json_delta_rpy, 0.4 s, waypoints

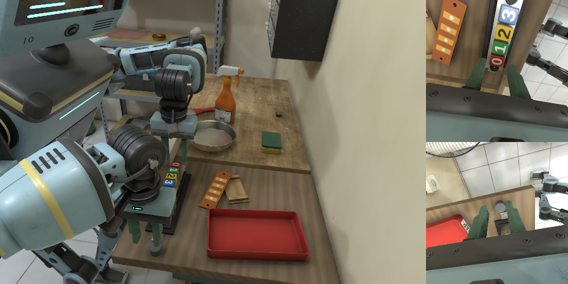R 468 -263 98, -1 0 -100, -100 -9 1, 31. L 437 0 107, 0 0 -100, -100 -9 0, 38. Base. Camera 655 -587 563, -16 82 -55, 97 22 4

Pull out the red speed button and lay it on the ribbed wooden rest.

{"right": {"position": {"x": 0.0, "y": 0.0, "z": -0.1}, "rotation": {"roll": 0.0, "pitch": 0.1, "yaw": 0.0}}, "left": {"position": {"x": 0.6, "y": -0.5, "z": -38.8}, "rotation": {"roll": 0.0, "pitch": 0.1, "yaw": 0.0}}, "base": {"forward": 0.1, "left": 0.0, "turn_left": 0.0}}
